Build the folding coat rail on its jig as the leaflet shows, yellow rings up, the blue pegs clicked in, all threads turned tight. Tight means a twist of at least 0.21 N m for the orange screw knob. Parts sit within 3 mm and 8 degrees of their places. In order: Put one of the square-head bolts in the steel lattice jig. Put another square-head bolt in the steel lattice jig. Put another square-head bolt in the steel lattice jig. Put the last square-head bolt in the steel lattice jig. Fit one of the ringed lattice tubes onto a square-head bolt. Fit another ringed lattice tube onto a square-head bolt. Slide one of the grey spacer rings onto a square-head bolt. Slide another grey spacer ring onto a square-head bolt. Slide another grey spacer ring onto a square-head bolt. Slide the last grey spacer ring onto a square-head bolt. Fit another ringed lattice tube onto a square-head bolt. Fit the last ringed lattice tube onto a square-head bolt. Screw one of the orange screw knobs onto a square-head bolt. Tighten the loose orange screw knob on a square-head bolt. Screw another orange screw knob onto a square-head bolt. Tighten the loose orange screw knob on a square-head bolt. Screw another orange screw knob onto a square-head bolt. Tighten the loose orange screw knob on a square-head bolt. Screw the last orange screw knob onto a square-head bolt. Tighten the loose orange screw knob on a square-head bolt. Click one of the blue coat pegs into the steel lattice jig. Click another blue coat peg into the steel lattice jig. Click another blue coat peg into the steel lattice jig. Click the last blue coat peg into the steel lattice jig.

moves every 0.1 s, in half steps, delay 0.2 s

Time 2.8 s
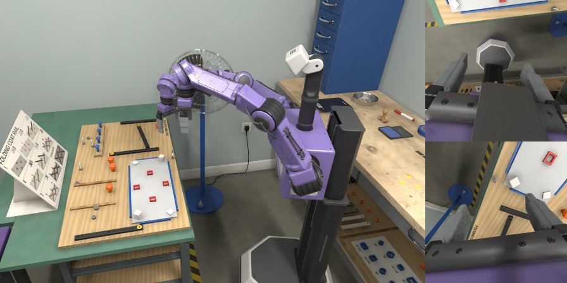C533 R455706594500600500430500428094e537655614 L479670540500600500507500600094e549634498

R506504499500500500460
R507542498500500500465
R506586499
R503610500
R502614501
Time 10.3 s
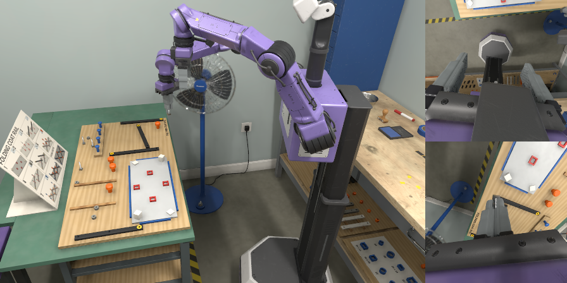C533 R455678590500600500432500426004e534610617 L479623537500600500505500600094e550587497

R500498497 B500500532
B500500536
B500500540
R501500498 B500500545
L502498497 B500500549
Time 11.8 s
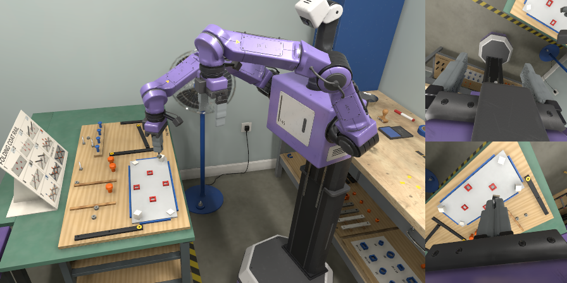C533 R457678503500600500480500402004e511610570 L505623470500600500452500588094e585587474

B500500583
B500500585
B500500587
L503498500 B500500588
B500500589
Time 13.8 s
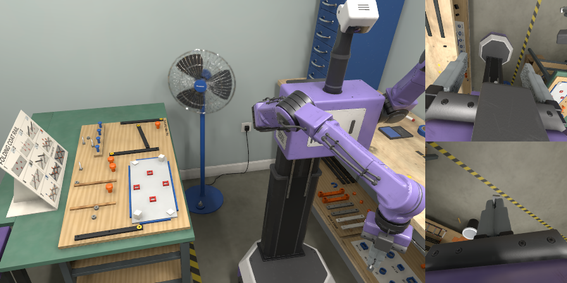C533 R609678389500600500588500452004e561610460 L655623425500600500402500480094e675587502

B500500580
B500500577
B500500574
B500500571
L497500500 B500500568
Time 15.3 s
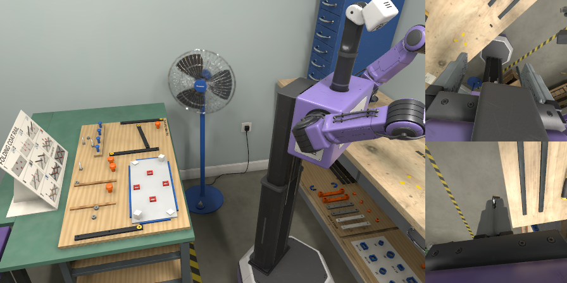C533 R712678425500600500598500520004e631610449 L723623483500600500437500422094e689587556

B500500525
R498500499 B500500520
L498498499 B500500516
R497500498 L498498496 B500500512
B500500507
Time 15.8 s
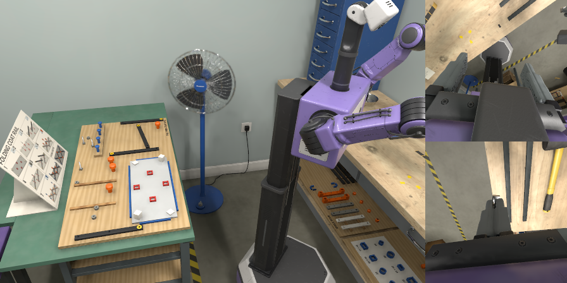C533 R723678435500600500596500529004e641610452 L729623493500600500445500416094e688587564

L498500499 B499500502
B493500500
B483500499
B470500499
R492492507 B460500499
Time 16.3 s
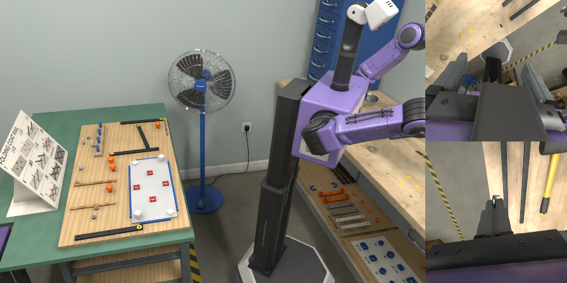C533 R724678437500600500595500530004e642610453 L729624495500600500446500416094e687588566

B450500499
B443500499
B436500499
B432500499
B430500499
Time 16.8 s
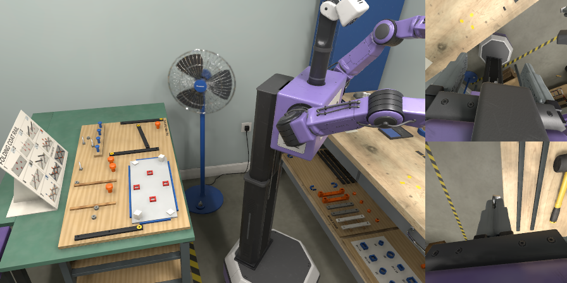C533 R703678450500600500595500530004e624610464 L708623509500600500446500416094e669588577

B430500499
B431500499
B435500499
B441500500
B448500500
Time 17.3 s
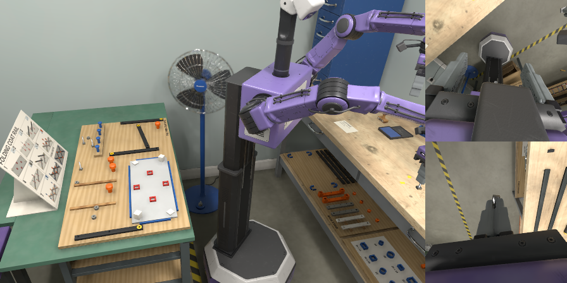C533 R672678469500600500595500530004e594610483 L678623528500600500446500416094e639588596

B457500500
B467500499
B478500499
B489500500
L506504495 B497500498
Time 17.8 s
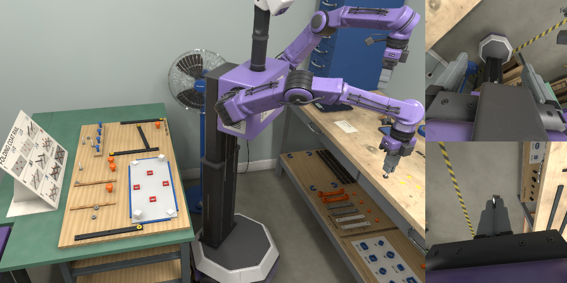C533 R653677481500600500595500530004e572610497 L659623540500600500446500416094e618587610

B501500493
B501500485
B500500477
R493498500 B500500470
B500500464
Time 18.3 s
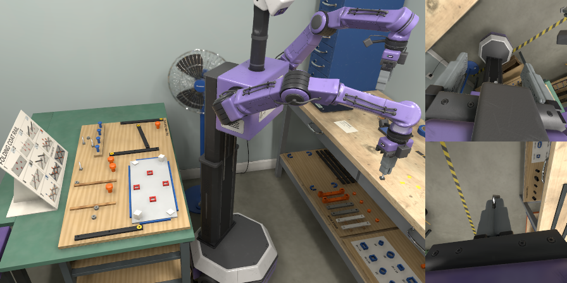C533 R649678479500600500596500527004e568610498 L657624537500600500444500417094e616588609

L497500498 B500500458
B500500451
R501500498 B500500445
B500500440
R496498499 L496498499 B500500436
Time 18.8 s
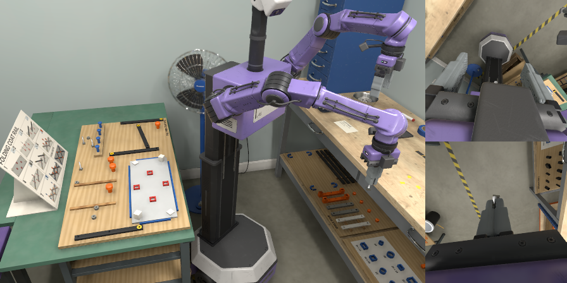C533 R630678464500600500599500513004e554610494 L646624520500600500432500427094e617588599

B500500431
B500500426
R498500499 B500500422
B500500419
B500500416
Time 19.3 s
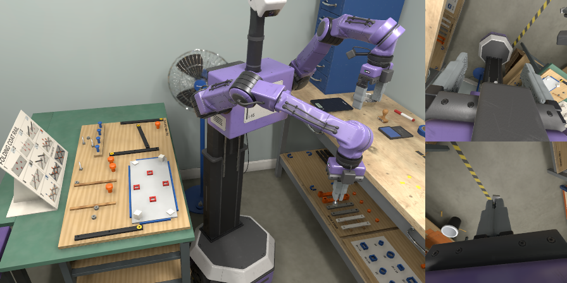C533 R595678446500600500599500488004e530610493 L625623496500600500416500445094e616588580

B500500414
B500500412
B500500411
L499498502 B500500410
B500500410
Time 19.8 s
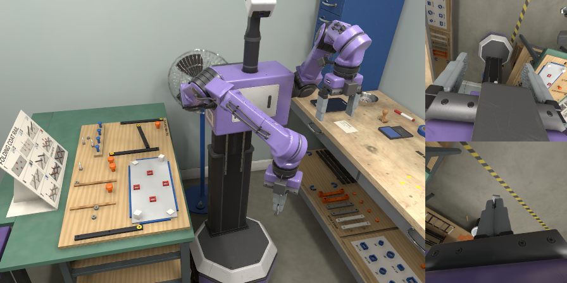C533 R547678435500600500591500459004e500610500 L591623475500600500404500473094e608588557

B500500411
L499500502 B500500412
B500500413
B500500415
B500500418
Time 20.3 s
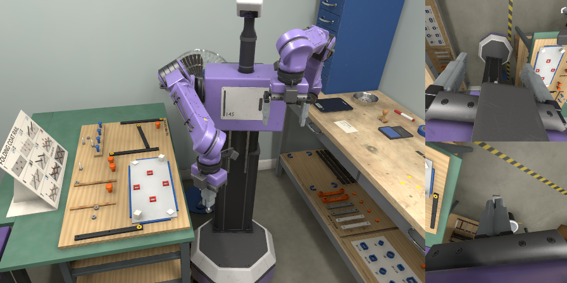C533 R497678440500600500574500432004e472610517 L550623464500600500400500504094e592588537

B500500421
B500500425
B500500429
B500500434
B500500439
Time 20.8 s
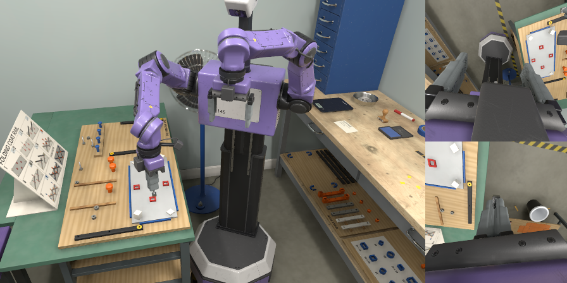C533 R455678458500600500552500414004e453610539 L513623466500600500405500532094e573588524

R503500500 L503500500 B500500445
B500500451
B500500457
R503498500 B500500463
L503498500 B500500469
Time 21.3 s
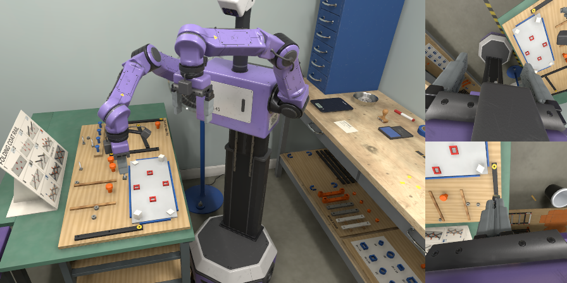C533 R429678478500600500533500406004e443610558 L487623474500600500414500551094e558588518

R503498500 B500500476
L503500500 B500500483
R502500497 L504500498 B500500491
R502500497
hold
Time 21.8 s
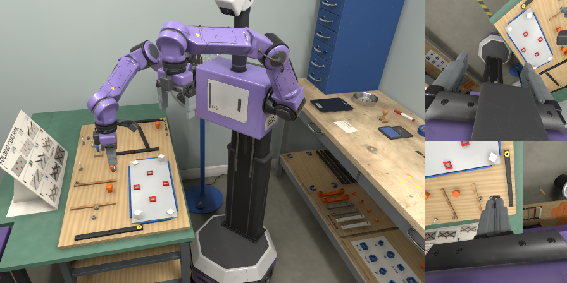C533 R419678488500600500524500403004e440610568 L476623479500600500419500559094e550588517

hold
hold
hold
R505490506500510500500
R513480515500522500500
